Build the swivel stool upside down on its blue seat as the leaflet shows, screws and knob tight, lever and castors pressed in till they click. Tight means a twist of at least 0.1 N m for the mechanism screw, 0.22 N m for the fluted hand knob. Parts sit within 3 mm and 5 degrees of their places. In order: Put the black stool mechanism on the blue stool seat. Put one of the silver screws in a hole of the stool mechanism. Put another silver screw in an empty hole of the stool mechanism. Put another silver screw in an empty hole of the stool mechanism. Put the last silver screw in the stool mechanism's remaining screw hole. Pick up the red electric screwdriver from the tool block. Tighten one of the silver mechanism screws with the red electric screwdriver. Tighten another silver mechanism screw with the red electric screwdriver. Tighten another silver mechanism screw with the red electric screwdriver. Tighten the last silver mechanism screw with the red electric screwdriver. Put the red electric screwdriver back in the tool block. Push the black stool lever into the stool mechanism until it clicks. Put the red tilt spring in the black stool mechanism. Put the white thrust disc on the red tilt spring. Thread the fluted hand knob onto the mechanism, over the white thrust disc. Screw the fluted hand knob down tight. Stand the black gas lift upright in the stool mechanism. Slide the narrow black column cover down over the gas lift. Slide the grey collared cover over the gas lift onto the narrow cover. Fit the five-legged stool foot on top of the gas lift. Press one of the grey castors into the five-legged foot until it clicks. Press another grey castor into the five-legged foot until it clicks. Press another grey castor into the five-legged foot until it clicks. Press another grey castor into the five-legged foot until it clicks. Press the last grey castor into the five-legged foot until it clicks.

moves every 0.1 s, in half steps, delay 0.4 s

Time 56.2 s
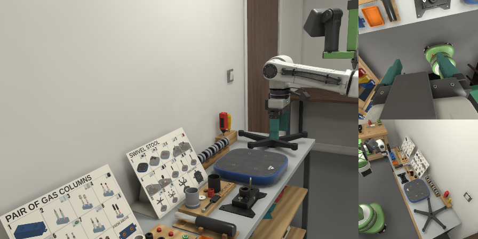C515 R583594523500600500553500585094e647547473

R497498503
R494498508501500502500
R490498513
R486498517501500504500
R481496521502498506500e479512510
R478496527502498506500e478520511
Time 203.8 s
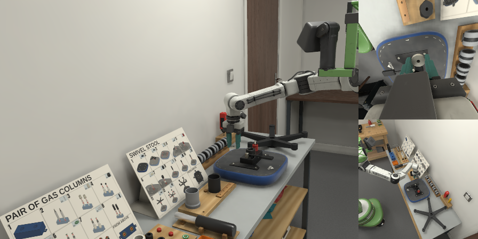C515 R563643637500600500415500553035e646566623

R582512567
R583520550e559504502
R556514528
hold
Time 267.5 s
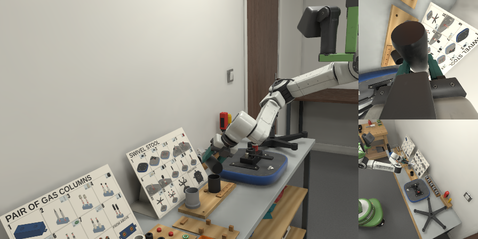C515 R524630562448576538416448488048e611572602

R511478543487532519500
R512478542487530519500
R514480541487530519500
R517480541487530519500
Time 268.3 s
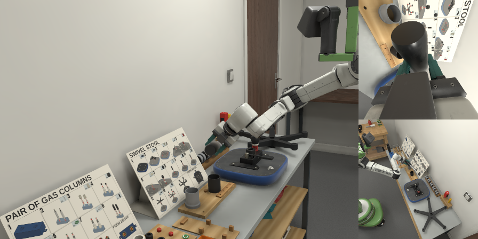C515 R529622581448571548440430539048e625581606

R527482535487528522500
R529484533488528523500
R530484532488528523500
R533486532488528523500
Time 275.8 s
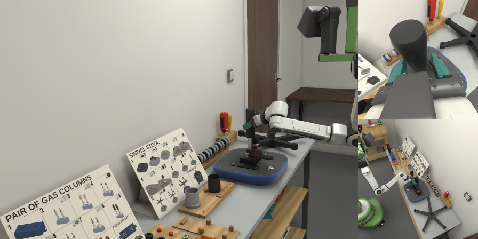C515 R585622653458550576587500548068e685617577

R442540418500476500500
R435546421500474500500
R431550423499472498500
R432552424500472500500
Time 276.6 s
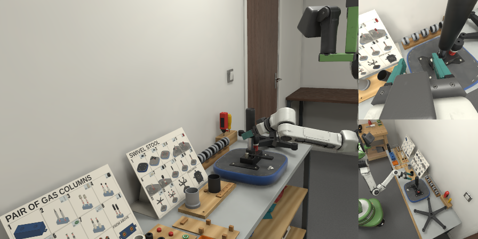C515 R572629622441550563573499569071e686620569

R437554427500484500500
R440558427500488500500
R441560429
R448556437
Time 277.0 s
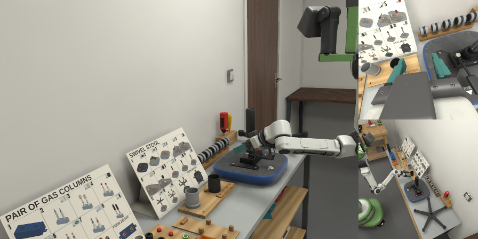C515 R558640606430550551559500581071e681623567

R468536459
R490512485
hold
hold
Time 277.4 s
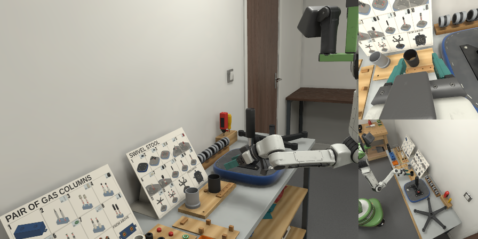C515 R544653590427550546553500585071e670627556

hold
R488520508
R478538514
R472544516
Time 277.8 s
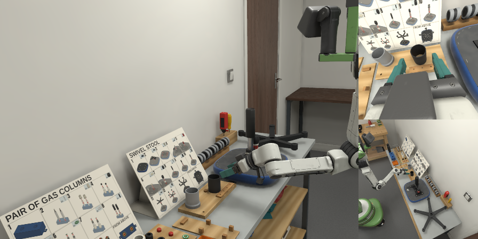C515 R543655588427550546553500585071e669628555

R475536517
R475528517e457508434
R476520515e443504404
R476518512
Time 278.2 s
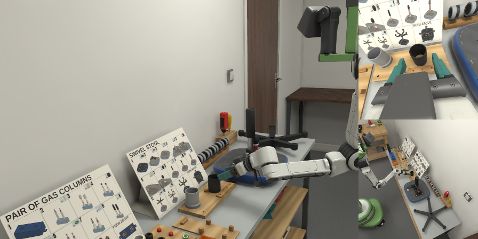C515 R539661590427550546553500585071e664629549

R476516515
R475516517
R479512518
R485506510
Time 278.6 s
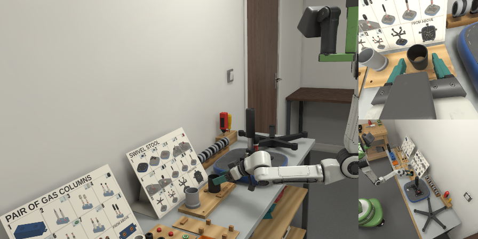C515 R534667593427550546553500585071e652629531

hold
hold
R502498499500500500460
R500498500500500500460
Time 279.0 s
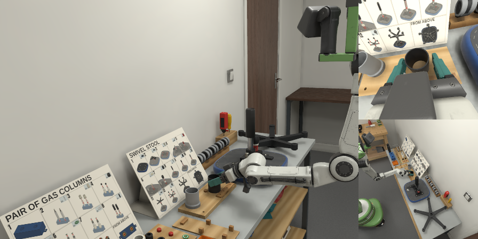C515 R529670596427550546553500585071e641627524

R500500500500500500460
hold
hold
R500498500498500501460
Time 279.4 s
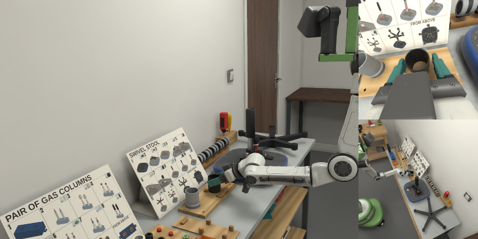C515 R529670596427550546553499585071e641627524

R500498500498500501490
R500498500500500500490
R500500500502500499490
hold
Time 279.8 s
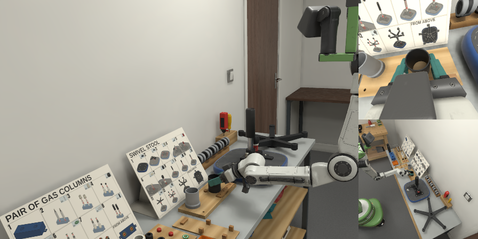C515 R529670596427550546553500585057e641627524

hold
hold
hold
hold
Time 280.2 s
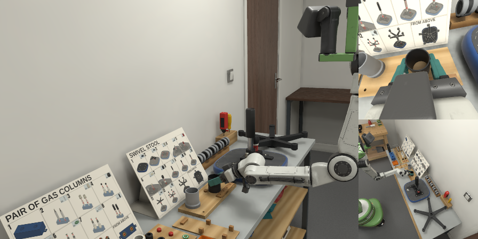C515 R529670596427550546553500585057e641627524

R502478499
R500452500
R500422500
R500404500
R503392503500502500500e498500501
R508392509
R518396521500506500500
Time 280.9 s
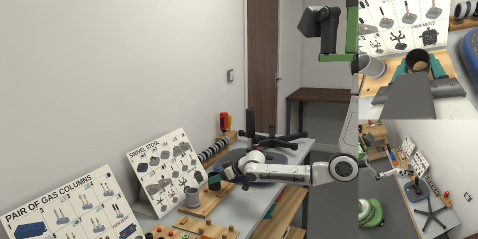C515 R529663596427550546553500585057e643627524

R526400533500510500500
R538408547500514500500e468490491
R548416556500518500500e469490498
R554422562501520502500
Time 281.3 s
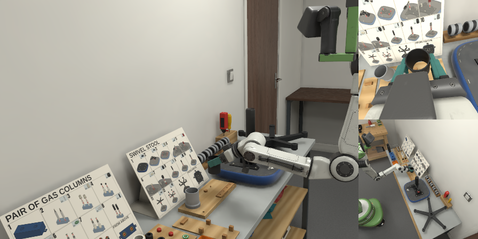C515 R531641598428550547554500584057e641627524

R554424562501520502500
R555424564500520500500
R554424562500520500500e437474504
R554424562500520500500e437470510
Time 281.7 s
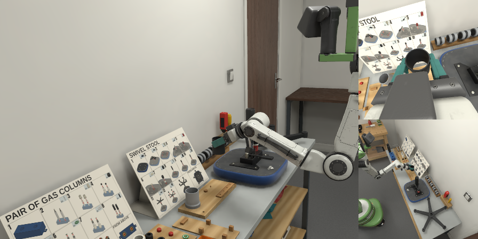C515 R539622608433551555563500578057e633624522

R555424564500520500500e434466515
R555424564500520500500e430460520
R556426562501522502500e427454523
R559430565501524502500e418440518
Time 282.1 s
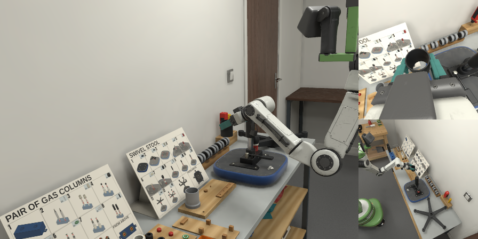C515 R551606621442550564574500568057e621619523

R563440570502526499500e425440523
R568462573502532499500e449456533
R572486575500536500500e473476536
R570502572500538500500e485486534
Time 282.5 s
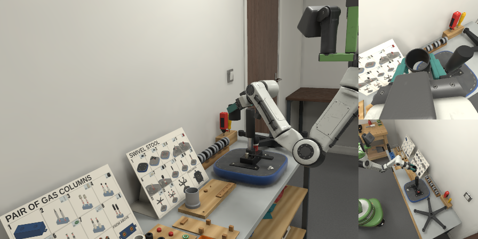C515 R563591634451550572583500556057e605609527

R565510566500536500500e492490531
R542508540503522500500e497496518
Re501500504
R502498499500502500500
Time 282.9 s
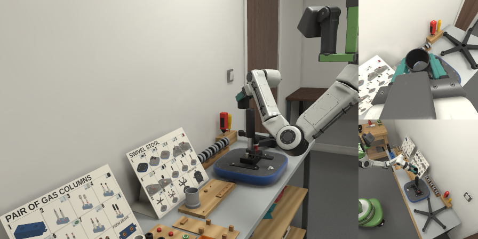C515 R577584649470551581594500535057e597602535

hold
hold
R500506500
R502512499
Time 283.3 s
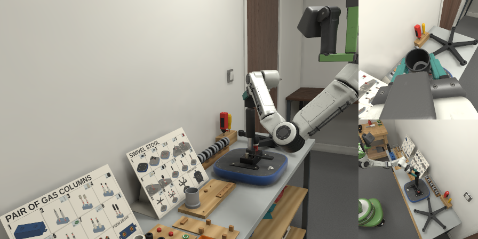C515 R584586656481550585597500522057e596601537

R502518499
R502520499
R500526500
R500534500
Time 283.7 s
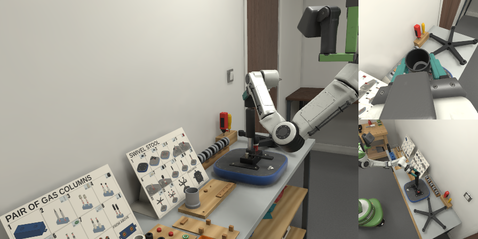C515 R584587656481550584598500522057e597601536

R500556500e536534490
R500574500
R503586500
R502586499
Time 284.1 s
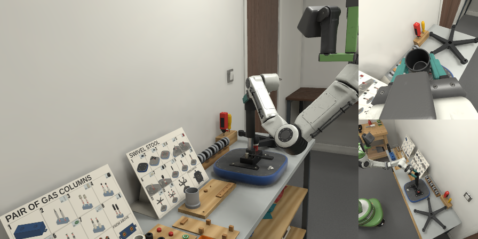C515 R585592656481550584598500522057e600604535

R500588500e549536487
R500588500e549532489
R500586500e545526491
R500586497
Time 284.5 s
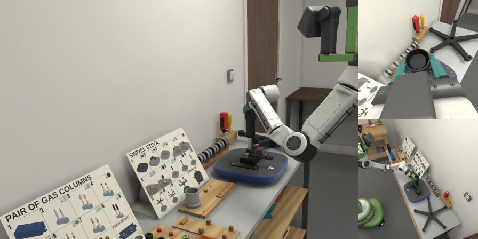C515 R585607656481550584598500522057e609612531

R502586499
R502582499
R500558500
R500534500
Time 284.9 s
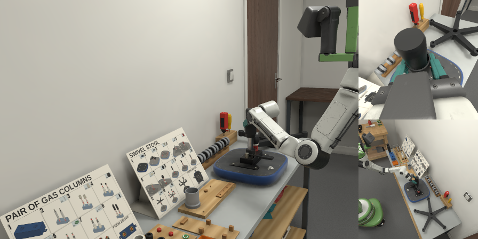C515 R585626656481550585598500522057e619618529

R500518500
R500514500
R500510500
R502510499
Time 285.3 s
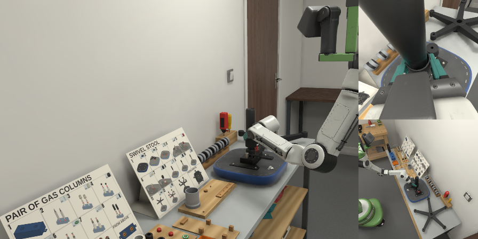C515 R585641656481550585598500522057e622620528

hold
hold
hold
R500504500
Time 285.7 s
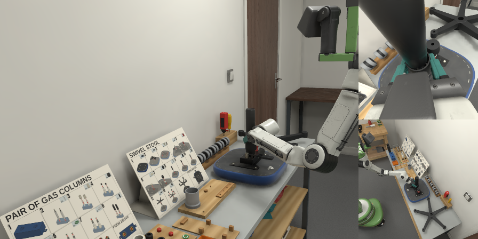C515 R585643656481550585598500522057e622620528

R497502500
hold
R499502498
R503498497
hold
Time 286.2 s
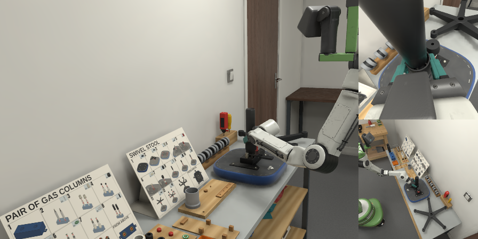C515 R585643656481550585598500522057e622620528

R504498499
hold
R506498500
R504500502
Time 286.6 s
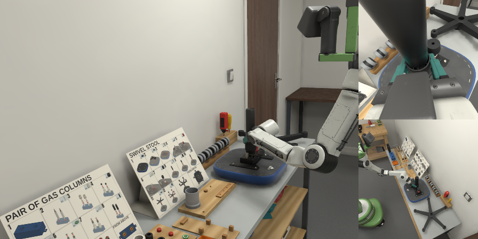C515 R584644656481550585597500522057e622620528

R501500502
hold
R500498500
R499498498
R499502498
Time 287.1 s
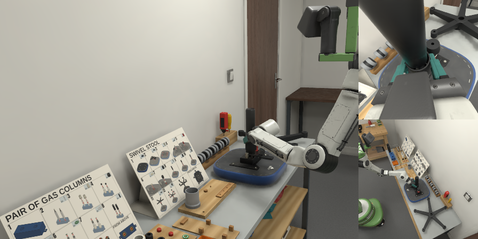C515 R585644656481550584598500522057e622620528

R502504499
hold
hold
R502500499
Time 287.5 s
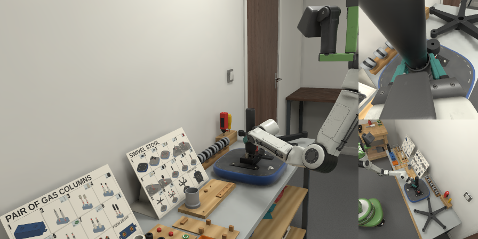C515 R584644656481550584598500522057e622620528

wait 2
R502514499e508506503
R502526499
R502530499
R502524499
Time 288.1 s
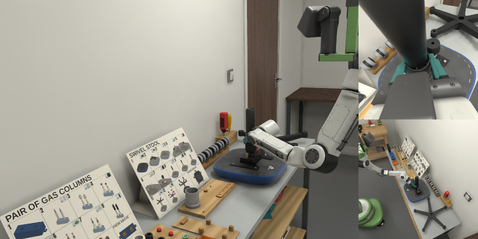C515 R585644656481550585598500522057e622620528

R502518499
R502512499
R502506499
hold
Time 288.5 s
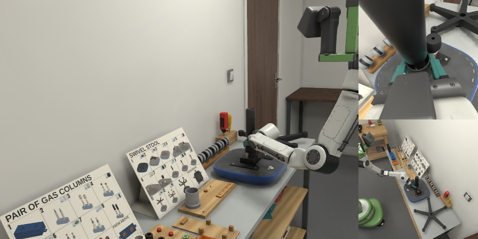C515 R585649656481550585598500522057e624621528

hold
R502502499500500500511
hold
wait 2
R500498500
